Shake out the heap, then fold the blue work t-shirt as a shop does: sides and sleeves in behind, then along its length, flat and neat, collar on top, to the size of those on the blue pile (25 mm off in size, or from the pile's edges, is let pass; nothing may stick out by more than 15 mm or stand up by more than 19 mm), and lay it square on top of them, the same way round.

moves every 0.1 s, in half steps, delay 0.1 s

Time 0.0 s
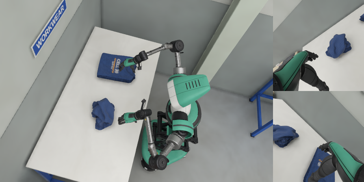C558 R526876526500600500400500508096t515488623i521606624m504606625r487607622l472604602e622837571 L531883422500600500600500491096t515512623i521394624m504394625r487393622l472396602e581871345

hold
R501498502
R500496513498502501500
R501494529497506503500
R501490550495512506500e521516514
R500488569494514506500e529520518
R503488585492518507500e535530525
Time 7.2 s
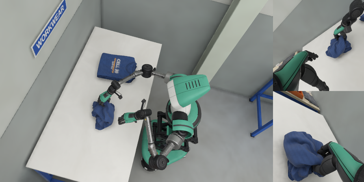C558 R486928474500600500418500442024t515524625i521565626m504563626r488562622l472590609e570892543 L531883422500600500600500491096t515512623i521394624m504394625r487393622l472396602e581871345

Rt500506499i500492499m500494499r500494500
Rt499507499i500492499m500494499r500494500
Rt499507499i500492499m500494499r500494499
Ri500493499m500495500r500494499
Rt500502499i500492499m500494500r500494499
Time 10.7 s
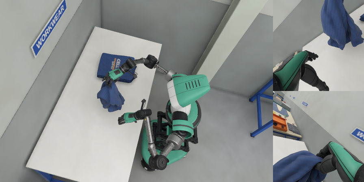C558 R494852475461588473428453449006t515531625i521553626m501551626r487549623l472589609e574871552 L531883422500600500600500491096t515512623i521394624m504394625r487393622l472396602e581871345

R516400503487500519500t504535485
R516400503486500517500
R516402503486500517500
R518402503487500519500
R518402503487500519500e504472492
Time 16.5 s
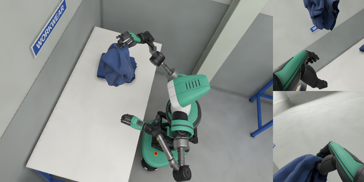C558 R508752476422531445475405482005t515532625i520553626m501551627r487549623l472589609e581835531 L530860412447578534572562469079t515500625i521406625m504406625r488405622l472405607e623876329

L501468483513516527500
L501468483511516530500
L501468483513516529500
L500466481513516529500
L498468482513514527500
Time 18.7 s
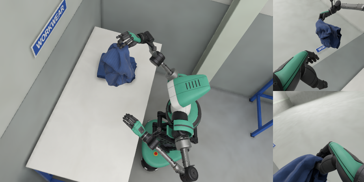C558 R508752476422531445475405482005t515532625i520553626m501551627r487549623l472589609e581835531 L530847405432547557536588470080t515501625i521406625m504406625r488405622l472405607e635882329

L495516537518506517500t500490500i500512500m500512500r500512500l500510502
L493514531517504516500t500490500i500505500m500505500r500505500
L494514529515504514500t500498500i500504500m500505500r500505500
L494512527515504514500t500498500i500503500
L496512526515504514500t500498500
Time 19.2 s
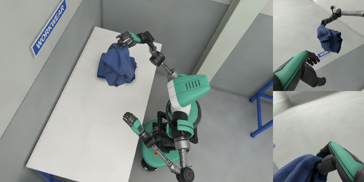C558 R508752476422531445475405482005t515532625i520553626m501551627r487549623l472589609e581835531 L528850413429530564524595481056t515489625i521418625m504418625r488417622l472417610e630890330

L494512527514504512500
L494512527512504511500i500502500m500501500e471530509
L498508526509504510500t500493499i500505500m500502500e483492499
L501508525509506510500t500499500i500501500m500501500e487468493
L501512529512506513500i500498500m500499500e482446489
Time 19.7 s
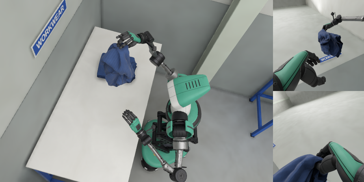C558 R508752476422531445475405482005t515532625i520553626m501551627r487549623l472589609e581835531 L526852419429517568513599490049t515486625i521422625m504421625r488420622l472418610e622900332

L494516533515506516500m500499500e469418487
L491518538518506517500
L492520540519506519500
L492520540520506519500e412400519
L490520541520506519500e401422533
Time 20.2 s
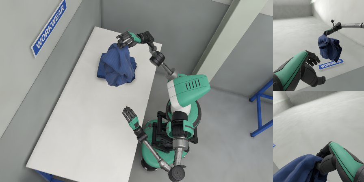C558 R508752476422531445475405482005t515532625i520553626m501551627r487549623l472589609e581835531 L525855428431498572499600502050t515486625i521421625m504421625r488420622l472418610e612880330

L488520541520506517500e400448542
L487518540520506519500e400472548
L491514532515504516500e423490541
L497506518509502508500
L501500504
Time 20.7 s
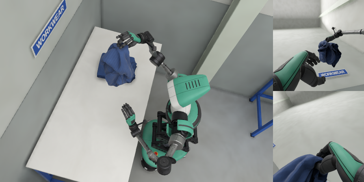C558 R508752476422531445475405482005t515532625i520553626m501551627r487549623l472589609e581835531 L522859438437475574484597519050t515486625i521421625m504421625r488420622l472418610e589868340

hold
R504498499
hold
hold
hold
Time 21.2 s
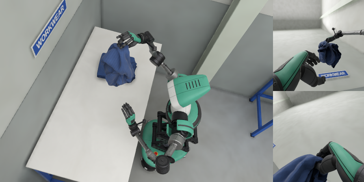C558 R508752476422531445475405482005t515532625i520553626m501551627r487549623l472589609e581835531 L522859438437474574484597520050t515486625i521421625m504421625r488420622l472418610e588868341

hold
hold
hold
hold
hold
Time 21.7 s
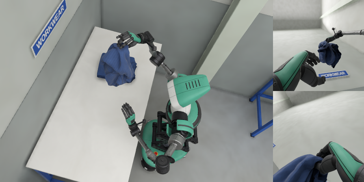C558 R508752476422531445475405482005t515532625i520553626m501551627r487549623l472589609e581835531 L522860438437474574484597520050t515486625i521421625m504421625r488420622l472418610e588868341

hold
hold
hold
hold
hold
hold
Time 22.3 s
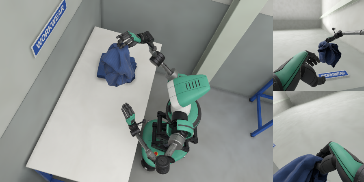C558 R508752476422531445475405482005t515532625i520553626m501551627r487549623l472589609e581835531 L522860438437474574484597520050t515486625i521421625m504421625r488420622l472418610e588868341

hold
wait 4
L489488512506500506500t500497500i500503500m500503500r500503500l500501500e474500517
Re504498505 L478478524514502512500t500496499i500502500m500501500r500505500l500506500e450504534
L471472534519502515500t500486498i500507499m500503499e436510545
L471470534519502515500t500497500i500503500m500503500l500502500e440512548
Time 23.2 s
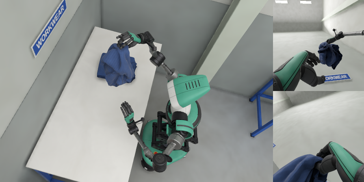C558 R508752476422531445475405482005t515532625i520553626m501551627r487549623l472589609e581835531 L520856441440467572479594526045t515483624i521423625m504422625r488423622l472421610e583868344

L473472534519502515500t500491499i500505500m500504500l500501500e444510549
L472470532519502515500t500504501i500500501m500501501
L472468532519502515500
L471472534517502514500
L471470534517502514500
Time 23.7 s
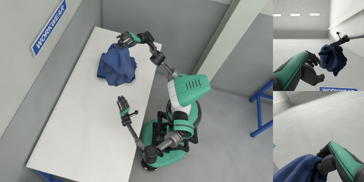C558 R508752476422531445475405482005t515532625i520553626m501551627r487549623l472589609e581835532 L513848450447448567468585541039t515479625i521426626m504425626r488425622l472423610e569870357

L470472532519502513500
L470472532519502515500
L471470534519502515500
L471470534519502513500e468504573
L472472532516502512500
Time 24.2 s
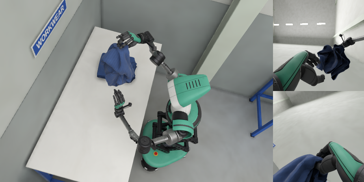C558 R508752476422531445475405482005t515532625i520553626m501551627r487549623l472589609e581835532 L506840458457431558459573555040t515480625i521426626m504425626r488425622l472423610e559873373

L481482520511500507500
hold
L502498499
L504500499500500500500
L502500499
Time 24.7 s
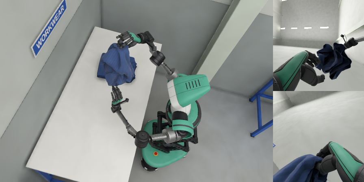C558 R508752476422531445475405482005t515532625i520553626m501551627r487549623l472589609e581835532 L503837462460426554456567560040t515480625i521426626m504425626r488425622l472423610e556873383

hold
hold
hold
hold
hold
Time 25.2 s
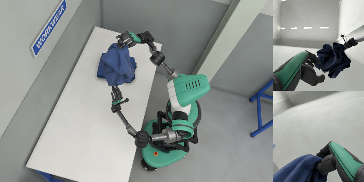C558 R508752476422531445475405482005t515532625i520553626m501551627r487549623l472589609e581835532 L503837462460426554456567560040t515480625i521426626m504425626r488425622l472423610e556873383

hold
hold
hold
hold
hold
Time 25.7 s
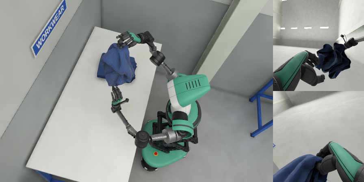C558 R508752476422531445475405482005t515532625i520553626m501551627r487549623l472589609e581835532 L503837462460426554456567560040t515480625i521426626m504425626r488425622l472423610e556873383

hold
hold
hold
hold
hold
hold
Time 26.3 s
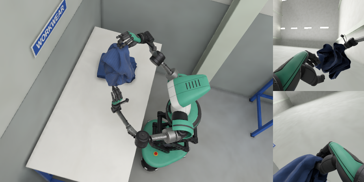C558 R508752476422531445475405482005t515532625i520553626m501551627r487549623l472589609e581835532 L503837462460426554456567560040t515480625i521426626m504425626r488425622l472423610e556873383

hold
hold
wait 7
L497488509t500498500i500503500m500502500r500501500
L493480519t500497499i500503499m500502499r500503500l501503500
L493474525t500491499i500506499m500503499r500503500
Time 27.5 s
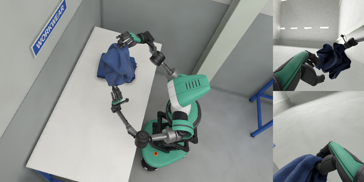C558 R508752476422531445475405482005t515532625i520553626m501551627r487549623l472589609e581835532 L503836462460426554456567560039t515480625i521427626m504425626r488425622l472423610e556873383

L493474525t500499500i500501500m500502500
L495472518i500499500
L497474509
L499476504e500484506
L499474504
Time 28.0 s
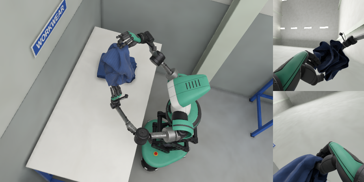C558 R508752476422531445475405482005t515532625i520553626m501551627r487549623l472589609e581835532 L501830467460426554456567560033t515477624i521429625m504428625r488428622l473426610e555872388

L500474506
L499476504
L501484504
L500492500
L500498500
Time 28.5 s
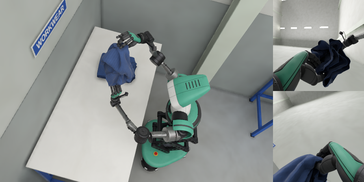C558 R508752476422531445475405482005t515532625i520553626m501551627r487549623l472589609e581835532 L501824468460426554456567560034t515477624i521429625m504428625r488428622l473426610e555869389

hold
hold
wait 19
L497490503
L492482507t500497500i500502500m500503500r500503500l500501500
L494482508t500495500i500504500m500505500r500505500l500503500
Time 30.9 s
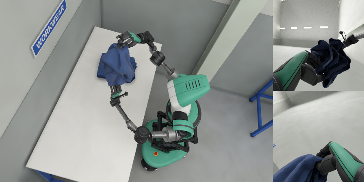C558 R508752476422531445475405482005t515532625i520553626m501551627r487549623l472589609e581835532 L501823468460426554456567560034t515477624i521429625m504429625r488428622l473426610e555869389

Lm500505500r500505500
Lt500495500i500504500m500505500r500505500l500504500
Lt500496500i500504500m500505500r500505500l500504500
Lt500496500i500504500m500505500r500505500l500504500
Lt500496500i500504500m500506500r500505500l500505500
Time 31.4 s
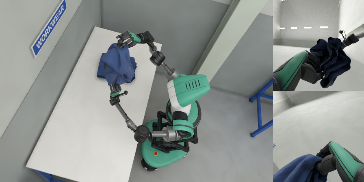C558 R508752476422531445475405482005t515532625i520553626m501551627r487549623l472589609e581835532 L500822469460426554456567560020t515470624i521435625m504437626r488436622l473431610e555868391

Lt500496500i500504500m500506500r500505500l500506500
Lt500496500i500504500m500506500r500505500l500506500
Lt499496500i500504500m500506500r500505500l500506500
Lt499495500i500504500m500506500r500505500l500506500
Lt500495500i500505500m500506499r500505500l500506499
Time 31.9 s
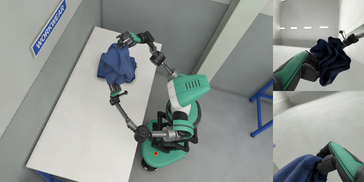C558 R508752476422531445475405482005t515532625i520553626m501551627r487549623l472589609e581835532 L500822469460426554456567560007t515465625i521441625m504446626r488444622l472440610e555868391

Lt500495500i500505500m500506499r500505500l500506499
Lt500494499i500505500m500506499r500505500l500506500
Lt500492499i500506500r500505500
Lt500496499i500507499r500504500l500504500
Li500508498m500503498
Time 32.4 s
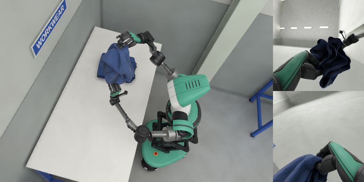C558 R508752476422531445475405482005t515532625i520553626m501551627r487549623l472589609e581835532 L500822469460426554456567560002t515464626i521446627m504449627r488451622l472449610e555868391

Lt501483495i499509497m500507497
Lt503470489i498513494m501510495
Lt505462482i498518491m502512493
Lt505462482m502513493
hold
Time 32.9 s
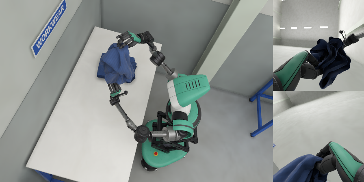C558 R508752476422531445475405482005t515532625i520553626m501551627r487549623l472589609e581835532 L500822469460426554456567560000t515463626i520448626m508448627r488453622l472451609e555868391

hold
hold
hold
hold
hold
